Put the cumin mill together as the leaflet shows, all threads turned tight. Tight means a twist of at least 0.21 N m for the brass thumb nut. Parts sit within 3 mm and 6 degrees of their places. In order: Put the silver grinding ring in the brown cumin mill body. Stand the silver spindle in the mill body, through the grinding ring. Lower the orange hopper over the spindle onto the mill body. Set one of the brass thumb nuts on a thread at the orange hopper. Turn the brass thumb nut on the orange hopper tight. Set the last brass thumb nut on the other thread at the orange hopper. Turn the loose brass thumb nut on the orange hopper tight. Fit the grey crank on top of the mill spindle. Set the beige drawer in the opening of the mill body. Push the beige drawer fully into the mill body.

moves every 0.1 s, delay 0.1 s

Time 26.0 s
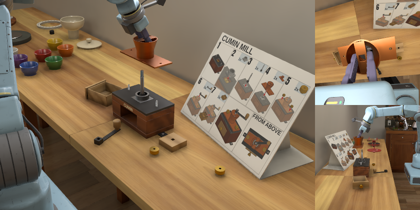C527 R491605550539587531563500422022e398558502

R495536487
R497531493
R499522497
R499513499
R499505500
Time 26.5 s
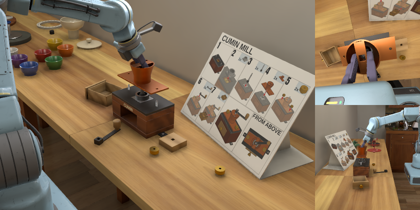C527 R490622545539587530562499422022e394561503

hold
R500498499
hold
hold
hold
R500501500
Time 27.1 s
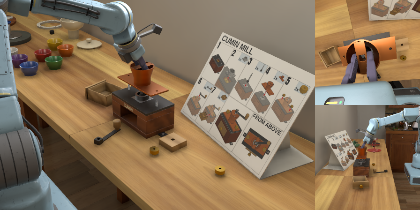C527 R490623545539587530562499422022e394561503

R500505500
R500506500
R500505500
R499507500
R499509500
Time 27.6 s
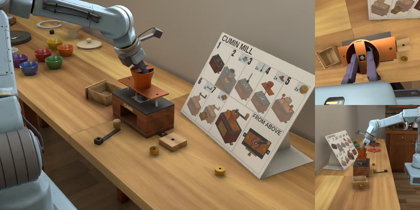C527 R490626545539587530562499422022e395562504

R500505500
R500501499
hold
hold
R499499500
R499501500
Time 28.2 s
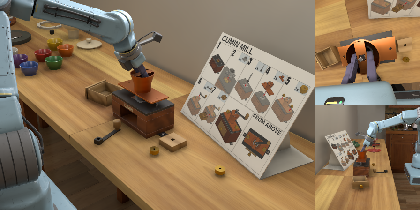C527 R490629545539587530562499422022e395563505

R499502500
R500502499
R500504499
R500505500
R500503500
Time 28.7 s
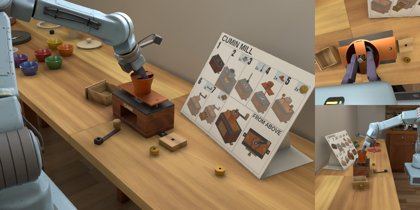C527 R490631545539587530562499422022e395564506

hold
hold
hold
R499501500
R499505500
R499507499
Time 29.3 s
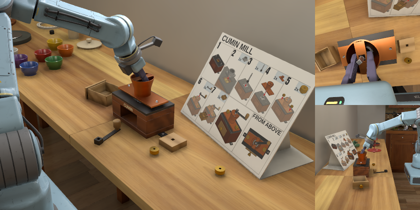C527 R490633545539587530562500422022e395565507

R499506499500500500510
R498503499
hold
hold
hold
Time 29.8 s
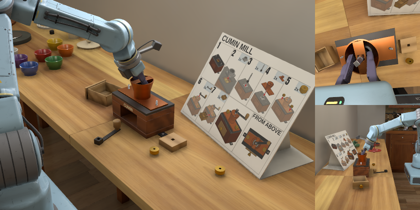C527 R490635544539587530562499422031e395565507

hold
R499500499
R499497498
R497490497
R496484495500499500500
R497481489500497500500
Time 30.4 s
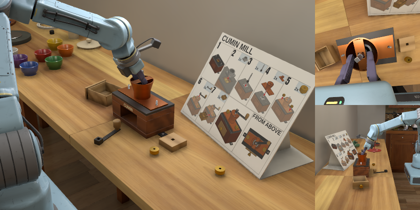C527 R489632543539587530562499422032e394564506

R499482483500494500500
R503488474500490500500
R508497466500486500505
R513507460500482500500
R515514457500480500500
